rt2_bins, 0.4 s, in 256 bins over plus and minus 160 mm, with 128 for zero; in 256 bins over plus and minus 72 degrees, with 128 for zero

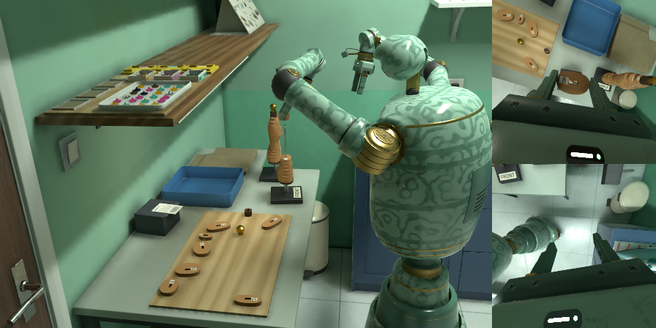R 481 -435 322, 11 23 -97, 70 -71 -9, 70. L 521 33 337, 40 29 -87, 57 -82 -1, 59. Base. Camera -478 1397 843, 61 -70 -38, -77 -64 -5

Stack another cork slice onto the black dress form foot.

0 128 128 128 128 128 128 94 129 123 112 128 128 130 129 128 128 128
